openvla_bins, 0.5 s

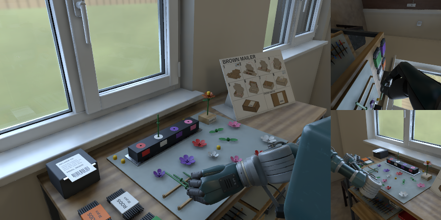R 73 212 620, -53 27 80, -77 23 -59, 0, tips 15 39 125, 16 55 126, 6 43 68, -10 41 60, -21 40 55. Base. Camera 1329, -3 -91 -42

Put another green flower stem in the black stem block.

123 59 142 69 165 137 0 128 128 128 128 128 128 128 128 128 128 128 128 128 128 128 128 128 128
